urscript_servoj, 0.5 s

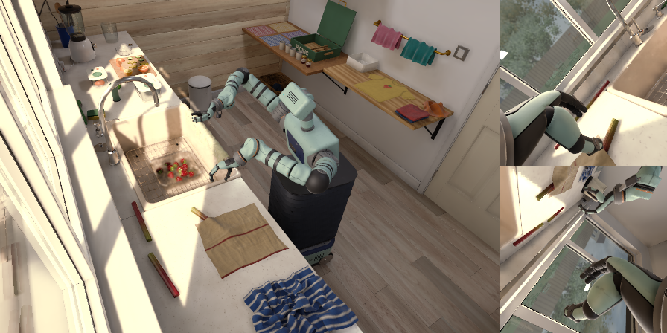R joints 131 80 -93 115 32 -34 26, 635 -128 1198, 99 -10 -11, 12 97 19, 50, tips 13 8 104, 18 71 105, 3 71 105. L joints 129 76 -89 110 91 -79 92, 610 180 1082, 29 0 -96, -96 0 -29, 50, tips 12 -8 104, 18 -71 105, 4 -71 105. Torso joints 141. Base. Camera 902 1142 2063, -30 -68 -67, -93 36 6
servoj([2.2858, 1.3895, -1.6221, 1.9991, 0.5543, -0.5895, 0.4579]) # right
rq_move(95) # right
set_thumb([0.013, 0.008, 0.104]) # right
set_index([0.018, 0.071, 0.105]) # right
set_middle([0.003, 0.071, 0.105]) # right
servoj([2.2439, 1.3187, -1.5467, 1.9120, 1.5949, -1.3820, 1.6120]) # left
rq_move(98) # left
set_thumb([0.012, -0.008, 0.104]) # left
set_index([0.018, -0.071, 0.105]) # left
set_middle([0.004, -0.071, 0.105]) # left
set_torso([0.141])
set_base([0.000, 0.000, 0.0000])

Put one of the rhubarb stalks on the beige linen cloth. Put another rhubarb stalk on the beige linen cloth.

servoj([2.2493, 1.3395, -1.5631, 1.9411, 1.2518, -1.1297, 1.2374]) # right
set_thumb([0.012, 0.008, 0.104]) # right
